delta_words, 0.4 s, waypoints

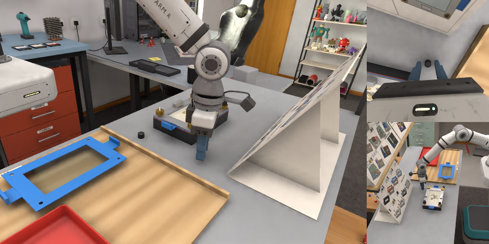R 67 349 505, 0 100 0, -25 0 -97, 34. Base. Camera 369, 3 47 88, 100 -6 0

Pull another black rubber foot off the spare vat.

R up 70 away 10 B499500500
